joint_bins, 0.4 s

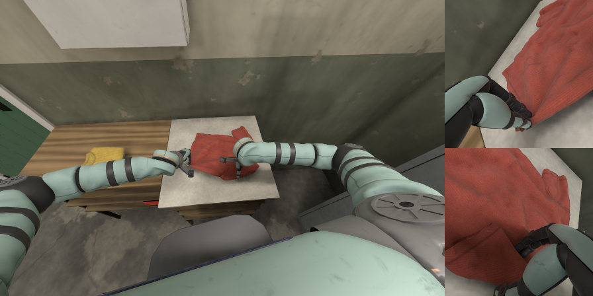R joints 39 48 -63 117 71 -109 132, 358 -167 30, -32 14 -94, 84 -41 -35, 53, tips 13 7 104, 18 72 106, 4 73 105. L joints 57 39 -80 108 43 -72 92, 437 43 50, 2 -1 -100, -92 40 -3, 0, tips 11 -34 106, 18 -42 105, 2 -42 106. Torso joints 323. Base. Head -14 52. Camera 92 -19 623, 55 -15 -82, -24 -97 1

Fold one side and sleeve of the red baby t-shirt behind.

127 126 125 134 128 121 138 166 128 128 128 128 128 128 128 128 128 128 128 128 128 128 128 128 0 128 128 128 128 128 128 128 128 128 128 128 128 128 128 128
